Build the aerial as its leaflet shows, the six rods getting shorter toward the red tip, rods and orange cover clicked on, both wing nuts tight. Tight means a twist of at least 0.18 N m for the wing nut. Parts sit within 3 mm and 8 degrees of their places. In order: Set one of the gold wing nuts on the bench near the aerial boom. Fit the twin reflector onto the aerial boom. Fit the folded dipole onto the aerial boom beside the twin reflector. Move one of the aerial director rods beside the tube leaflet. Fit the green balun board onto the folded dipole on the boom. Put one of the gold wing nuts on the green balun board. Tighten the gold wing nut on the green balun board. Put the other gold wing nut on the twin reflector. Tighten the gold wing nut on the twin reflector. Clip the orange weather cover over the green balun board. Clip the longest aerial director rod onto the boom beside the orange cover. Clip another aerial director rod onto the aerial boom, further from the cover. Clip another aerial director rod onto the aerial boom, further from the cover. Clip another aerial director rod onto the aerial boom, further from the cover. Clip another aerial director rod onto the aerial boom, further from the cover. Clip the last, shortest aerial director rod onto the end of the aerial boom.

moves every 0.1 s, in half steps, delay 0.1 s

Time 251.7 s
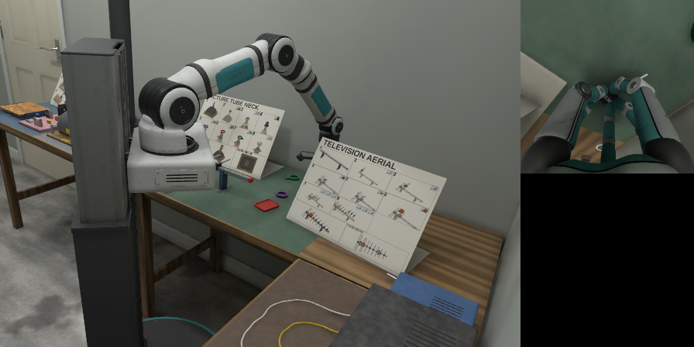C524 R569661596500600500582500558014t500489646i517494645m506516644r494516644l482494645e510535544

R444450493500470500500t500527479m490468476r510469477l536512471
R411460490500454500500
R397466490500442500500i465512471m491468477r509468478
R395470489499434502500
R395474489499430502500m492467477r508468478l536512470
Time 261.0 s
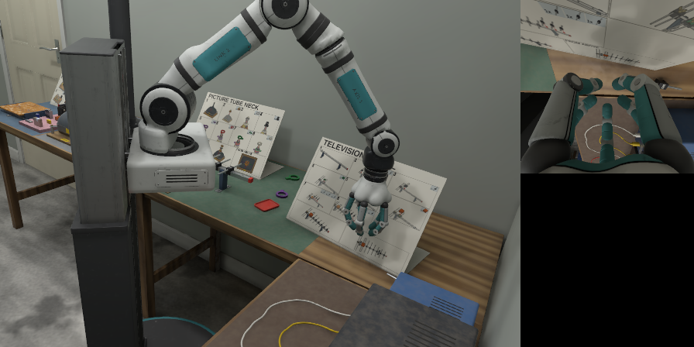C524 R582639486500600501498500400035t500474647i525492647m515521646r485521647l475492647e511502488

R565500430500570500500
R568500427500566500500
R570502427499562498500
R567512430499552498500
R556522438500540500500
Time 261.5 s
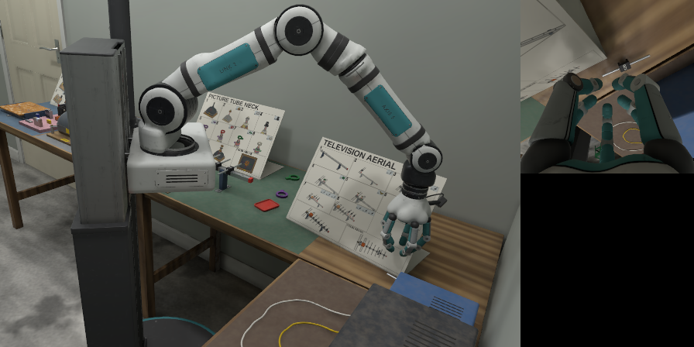C524 R601640466500600500439500421035t500474647i525492647m515521646r485521647l475492647e520514479

R532538464500522500500
R509548490499506498500
R500534500
R498512501
hold
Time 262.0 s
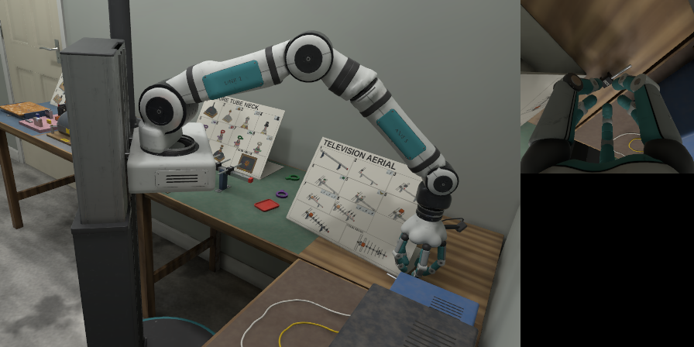C524 R607650459500600500428500430035t500474647i525492647m515521646r485521647l475492647e526527474

hold
R498498499500500500500
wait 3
R498498501
R497498503
hold
hold
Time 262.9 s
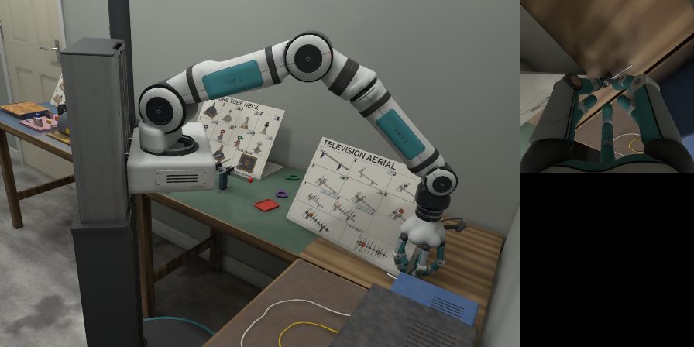C524 R607650460500600500429500430035t500474647i525492647m515521646r485521647l475492647e526526474

hold
R498514501
R499532504
R499542504
R498542501
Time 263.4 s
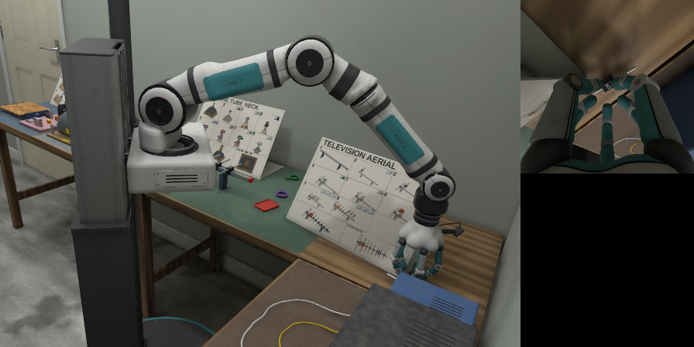C524 R607656460500600500429500430035t500474647i525492647m515521646r485521647l475492647e528530474

R498534501
R498524501
R498512499
R498502499
R498498499500502500500
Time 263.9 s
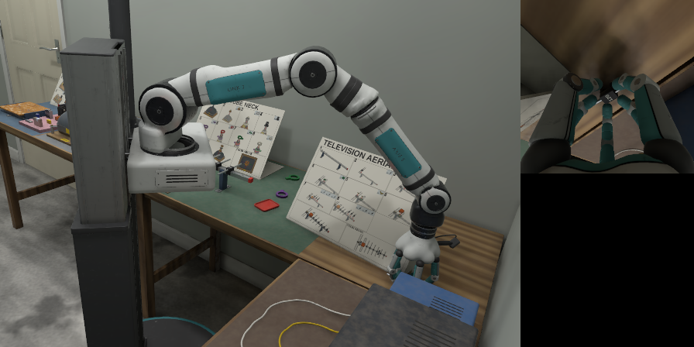C524 R607662461500600500429500430035t500474647i525492647m515521646r485521647l475492647e529534474

Rt500502500i498500500m500499500r501498500l502500500
Rt500505500i495501500m498496500r503496500l505501500
Rt500505500r503496500
Rt500505500i495502500m497496500r503496500l505502500
Rt500505500i495502500m497496500r500499500l505502500
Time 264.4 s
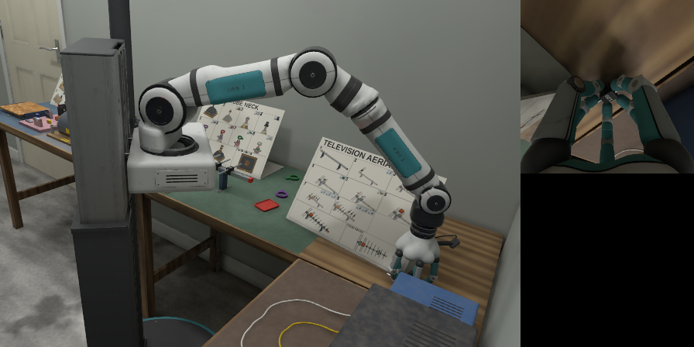C524 R607662461500600500428500431027t500479647i521492647m513518647r487518647l479493647e529534474

Rt500505500i499501500m500501500l505502500
Rt500505500m501501500r500500499l501501499
Rt500505500l501501499
Rt500505500
Rt500505500
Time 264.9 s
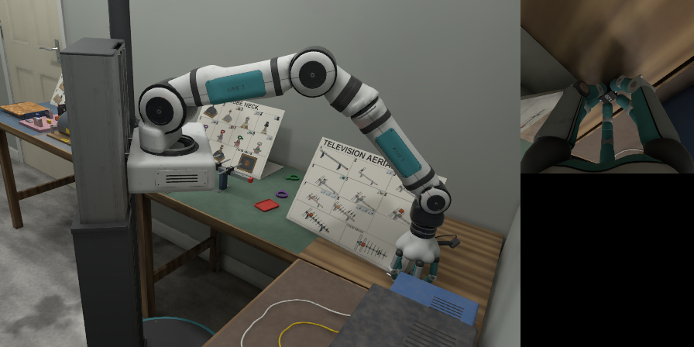C524 R607662461500600500428500431024t500486647i521493647m513519647r487519647l480493647e529534474

Rt500505497i492503496m495493497r504493497l508503496
Rt500515490i477508486m486480487r513480487l523507486
Rt500524482i465511474m479470475r521470475l535511474
Rt500526479i462512469m479468471r522468470l537512469
Rm486470476r515470475
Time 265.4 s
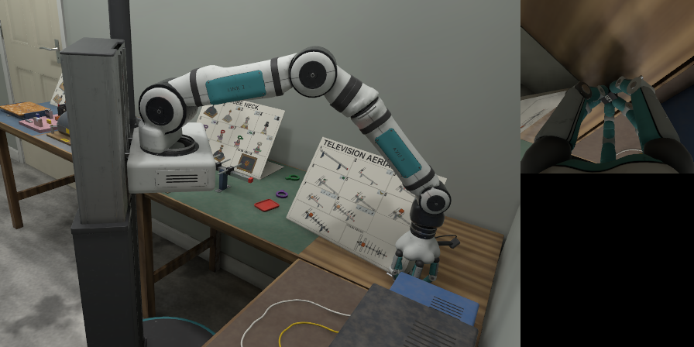C524 R607662461500600500428500431014t500489646i518494646m506516644r494516644l483494646e529535474

Rt500526480m488470477r513470476l536512470
Ri463511470r512470476
Rm489469476r511469476
hold
R498492499
R498468501500496500500t500526480m490469477r510468477
R495442503500494500500
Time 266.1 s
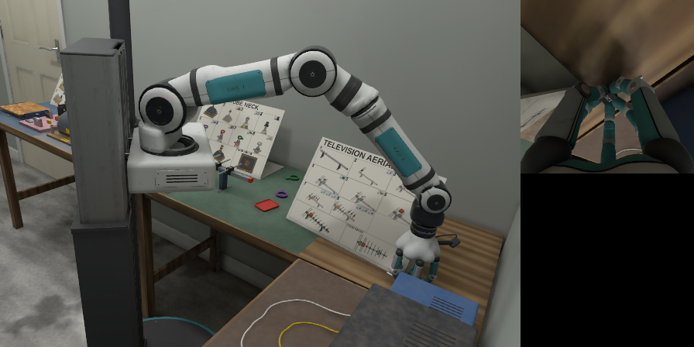C524 R607661461500600500428500430014t500489645i518494646m506516644r494516644l483494646e529534474

R485420514500488500500m492468477r509468477l536512469
R470410529500480500500
R452424548500476500500i463512469r508468477
R437448564500474500500m493468477r507468477
R429472575500474500500
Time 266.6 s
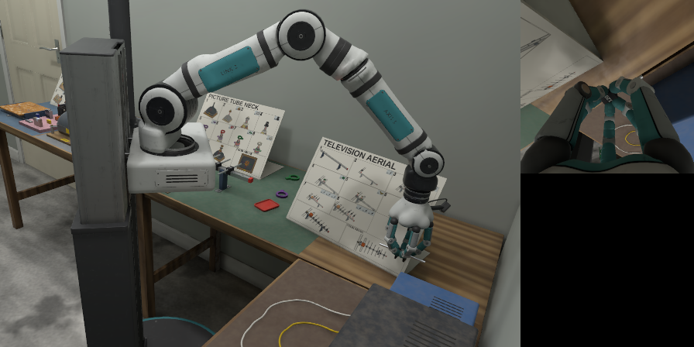C524 R599641469500600500441500419014t500489645i518494646m506516644r494516644l483494646e521516478

R426486578499472502500m494468478r506467478l536513470
R424492577501468502500
R424494577502468501500m495467478r505467478
R422494577502468501500
R422494577499466502500m496467478r504467478l536513469
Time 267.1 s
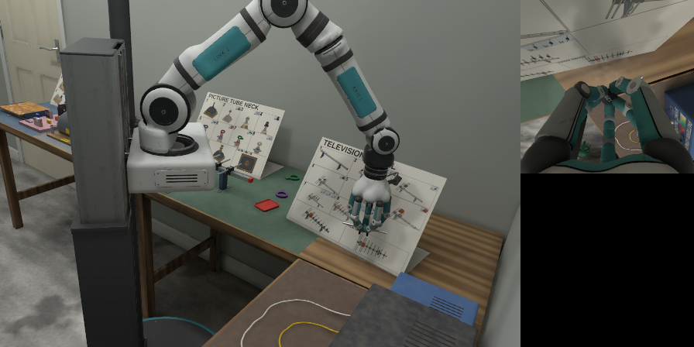C524 R576638493501600500470500405014t500489646i518494646m507516644r494516644l483494646e508499491

R424494577500464500500
R424494577502464501500t500527479m497467479r503466478l536514469
R424494577501464502500
R425494575501464502500i463513469m498467479r502466479
R425496575502464501500
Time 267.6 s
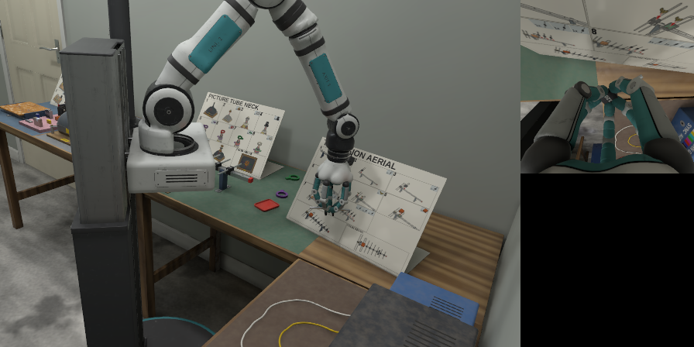C524 R556636515500600500505500400014t500489646i518494646m507516644r493516644l483494646e497491501

R425496575502464501500m499466479r500466479
R424494577500464500500
R424494577500464500500m500466480r500465479
R425494575502466501500
R425494575501466502500m501466480r499465479
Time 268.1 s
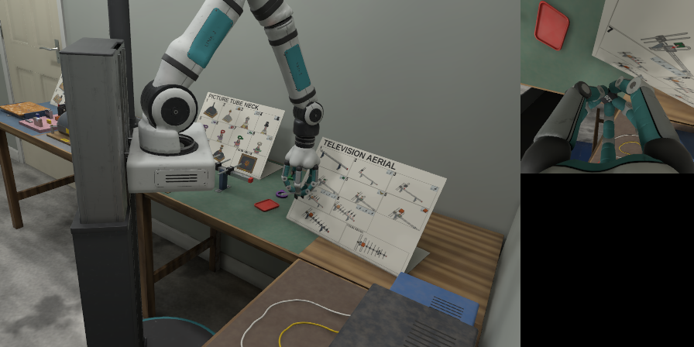C524 R537636535501600499536499407014t500489646i518494646m507516644r493516644l483494646e488488509

R425494575501466502500
R425494575502468501500
R425494575502468501500
R424494577502470501500
R424494577501472502500
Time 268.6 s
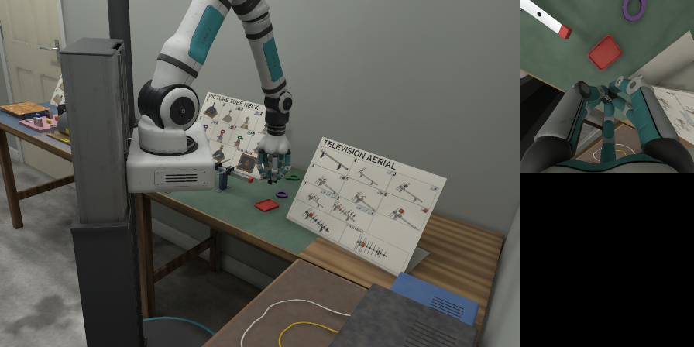C524 R516634557501600499563499423014t500489646i518494646m507516644r493516644l483494646e478486518

R427494576501474502500
R427498576502476501500
R430504573502478501500
R445514557501484502500
R464522537501490502500
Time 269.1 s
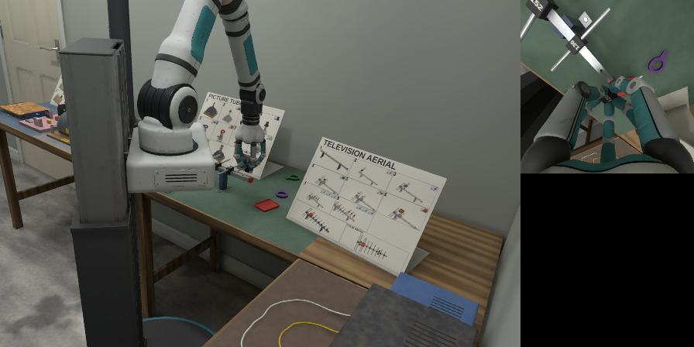C524 R496635578501600499580499440014t500489646i518494646m507516644r493516644l483494646e469487527

R484518518502494501500t500528478m502466480
R494508505l536514468
Rr498466480
hold
hold
hold
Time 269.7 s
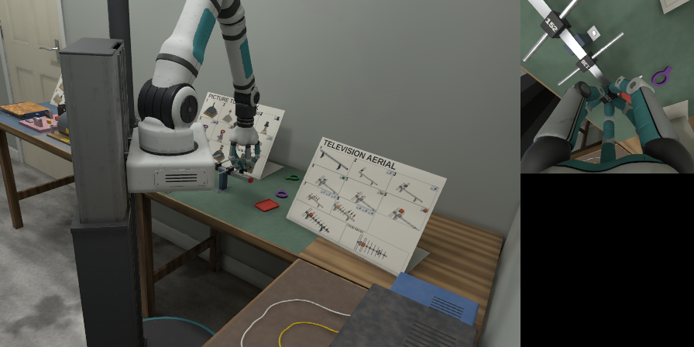C524 R493638582500600500582500443014t500489646i518494646m508516645r493516644l483494646e468489532

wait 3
R501498496
hold
hold
Ri463513468m502467481l537513468
hold
R499500498
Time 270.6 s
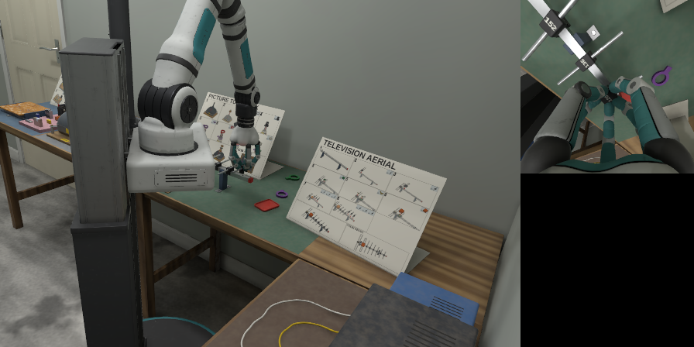C524 R493638582500600500582500443014t500489646i518494646m507516645r493516644l483494646e469489532

R499504498500496500500
R499510498500494500500
R498514499500496500500
R498516499
R501514498
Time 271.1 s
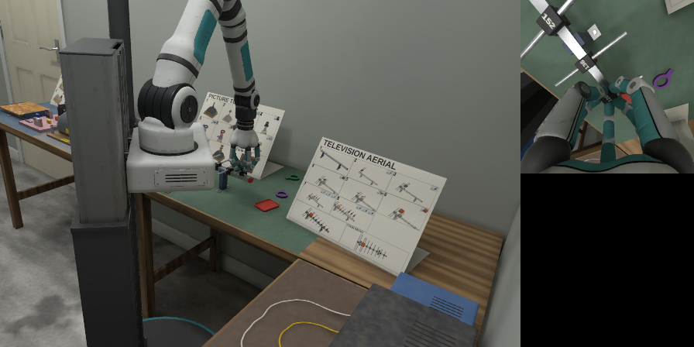C524 R493642582500600500584500445014t500489646i518494646m507516645r493516644l483494646e470491535

R501514498
R499514498
R498514499
R498514499m502467482r498467481l537512468
R501518498t500526481i464512471m483471474r517471474l536512471
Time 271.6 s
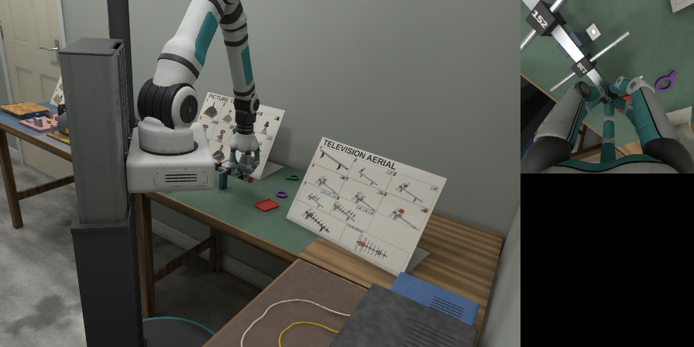C524 R493644582500600500583500445014t500489646i518494646m507516644r493516644l483494646e471493537

R501518498
hold
hold
R501508498t500520486i471509480m487477482r513477482l529509480
R501498498t500507496i489504495m495491495r505491495l511504495
Rt500499500i499500500m500500501r500500501l501500500
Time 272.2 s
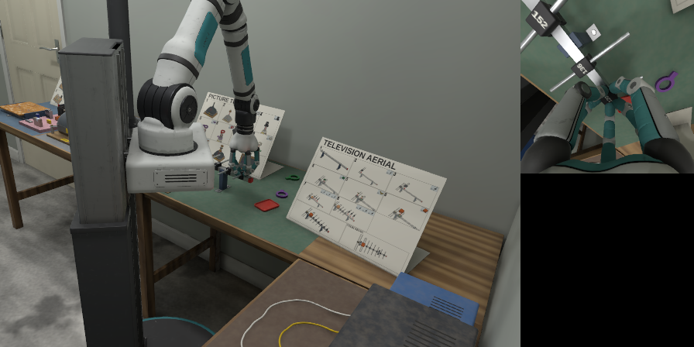C524 R493644582500600500584500445015t500489645i518494646m506516644r494516644l483494646e471493537

Ri500500499m501500500r499500500l500500499
R501500498i500500499m500500499r500500499l500500499
Rt500500499i500500499m500500499r500500499l500500499
Rt500498499i502500499m502502499r499502499l498500499
Rt500492500i505499500m505504500r495504500l495499500
Rt500489500i506499500m507504501r492504501l494499500
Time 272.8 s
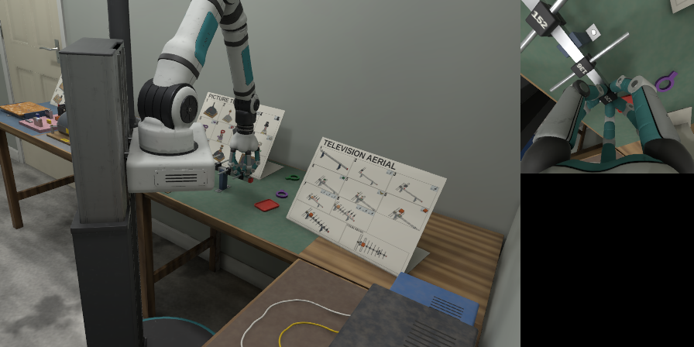C524 R493644582500600500584500445020t500486646i520493646m507519645r492519645l480493646e471493537

R499498498t500492501i507499501m506502502r493503502l494499501
Ri503499501m504499502r496500502l497499501
Rm501498501r499499501l500500501
Ri498500500m500497500r501498500
Ri497501500m499498500r501497500l503501500
Ri497501500
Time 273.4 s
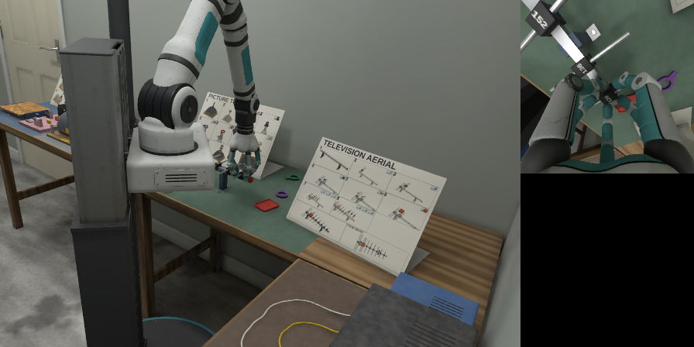C524 R493644582500600500584500445033t500476646i526491646m514520646r485521646l475492647e471493537

Ri497501500
hold
hold
R499474498
R499446496
R495424488
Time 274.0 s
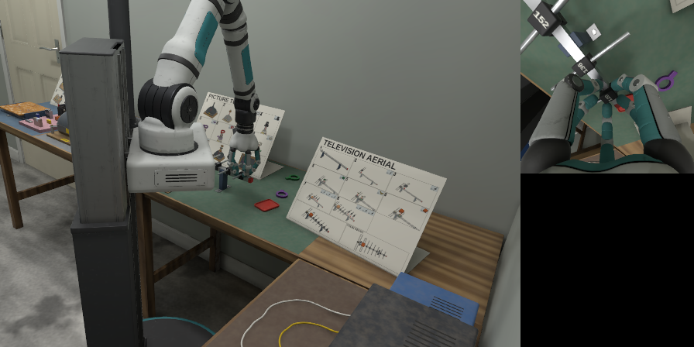C524 R493640582500600500584500445031t500476646i523492646m514519647r486519646l477492647e469489533

R491414481t500498500i502499500m501502500r499502500l498500500
R485412473t500494500i506498500m504505500r497505500l495498500
R482420463t500491500i509497500m506507500r495507500l492497500
R483438466t500489500i511497500m507509500r494509500l490496500
R489458476t500491500i509497500m506508500r494508500l490497500
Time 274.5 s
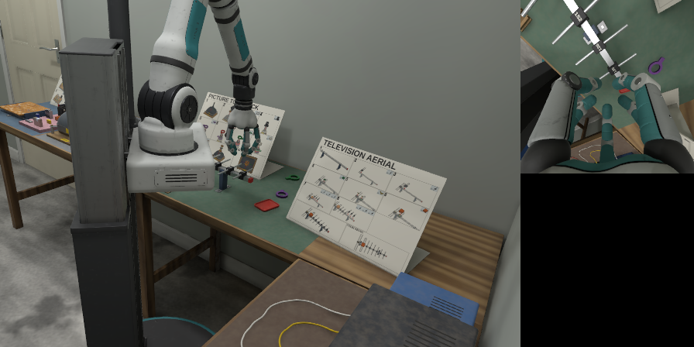C524 R490620576500600500584500445040t500471646i527491646m517523646r484523646l474491646e460480516

R494478486
hold
hold
hold
hold
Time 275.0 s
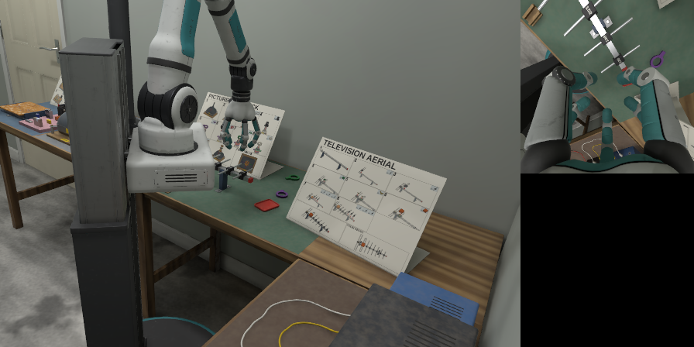C524 R488614573500600500584500445059t500462646i536488646m522531646r478530646l464488647e457478509

hold
hold
hold
hold
hold
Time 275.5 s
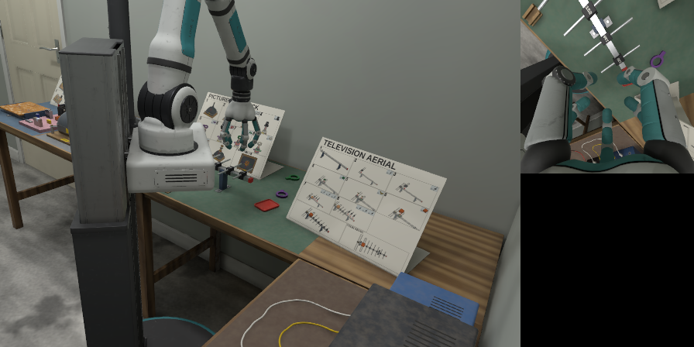C524 R488614573500600500584500445059t500462646i536488646m522531646r478531646l464488647e457478509

hold
hold
hold
hold
hold
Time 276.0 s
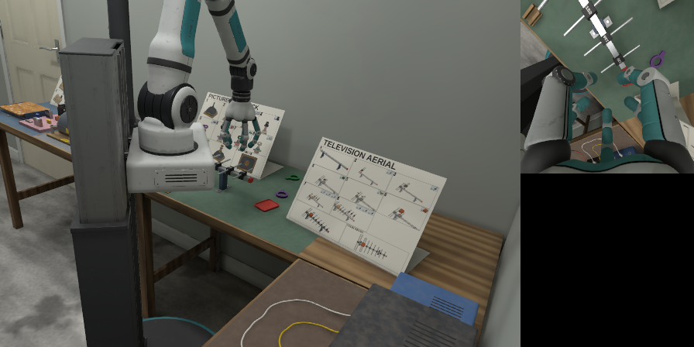C524 R488614573500600500584500445059t500462646i536488646m522531646r478531646l464488647e457478510

done
